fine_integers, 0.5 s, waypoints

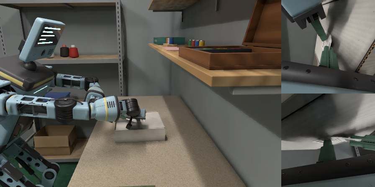R 732 -24 92, 15 77 -62, -98 19 1, 0. L 667 -10 95, 93 5 -38, -38 -2 -93, 0. Base. Camera 736 -1146 561, 1 96 -27, 100 -1 -1
73180,-2418,9169,-14876,18209,7313,0,66732,-1006,9526,-15185,14399,-9700,37,0,0,0

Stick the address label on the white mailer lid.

73183,-2218,8569,-14872,18216,7309,16,66692,-996,9627,-15052,14411,-9818,277,-2,1,0
